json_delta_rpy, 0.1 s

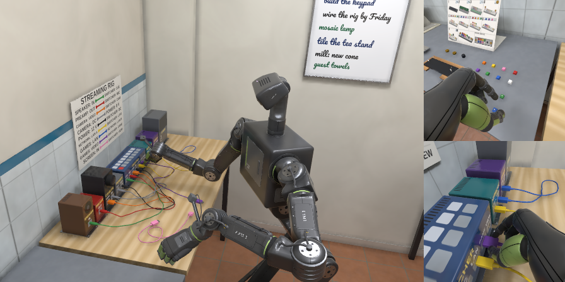R 443 -669 853, 53 -32 -79, -54 -84 -1, 2, tips 12 40 123, 15 69 124, 7 45 62, -11 43 56, -22 42 51. L 473 217 981, 16 -46 -87, -95 -31 -1, 10, tips 15 -29 124, 15 -65 126, 6 -43 74, -10 -40 66, -21 -39 59. Base. Camera 631 1159 1826, -27 -87 -42, -96 28 4

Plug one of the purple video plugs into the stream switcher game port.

{"right": {"grip": 0.00, "thumb": {"thumb_x": -2.8, "thumb_y": -13.4, "thumb_z": 7.3}, "index": {"index_x": -3.7, "index_y": 13.9, "index_z": 7.0}}, "left": {"grip": 0.10}}
